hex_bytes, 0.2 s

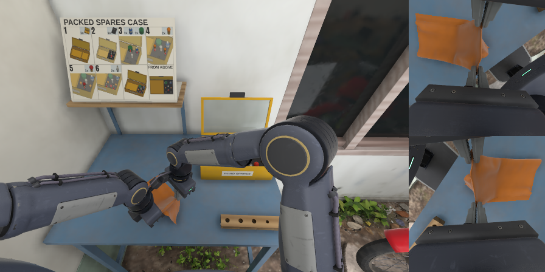R -96 588 331, -14 99 -5, -70 -6 71, 3. L -168 589 259, 6 99 14, 71 5 -71, 5. Base. Head 0 41. Camera 697, 0 66 75, 100 0 0

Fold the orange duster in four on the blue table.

7F67E2831800800800F597FA80D829800800800F6C800800800800800
